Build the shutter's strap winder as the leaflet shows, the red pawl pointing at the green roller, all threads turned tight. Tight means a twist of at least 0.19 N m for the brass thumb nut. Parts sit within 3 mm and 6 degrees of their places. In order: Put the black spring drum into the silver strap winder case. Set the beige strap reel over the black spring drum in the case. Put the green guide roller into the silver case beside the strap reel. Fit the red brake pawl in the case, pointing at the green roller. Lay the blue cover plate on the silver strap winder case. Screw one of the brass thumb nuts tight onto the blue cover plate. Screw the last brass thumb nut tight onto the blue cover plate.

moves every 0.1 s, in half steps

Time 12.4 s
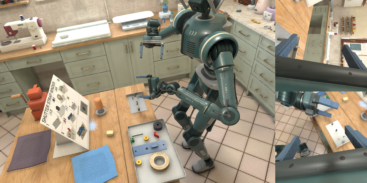C538 R503655518485567428401489510110e502671611 L479684486414524546495408539110e585685416

L491538470465484479500e478508507
L497534468467484479500e478504505
L501532464467484479500e478502503
L504530462467484481500e480502503
L508528460469484481500e482500503
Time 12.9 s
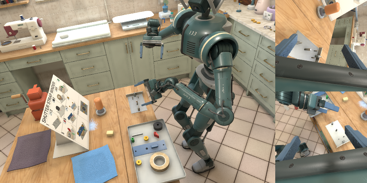C538 R503655518485567428401489510110e502671611 L479693477416550521473427563110e579686417

L512526457471484481500e484500503
L516526455471484481500e484498501
L520526457471484481500
L522524455473482481500
L524522455473482481500
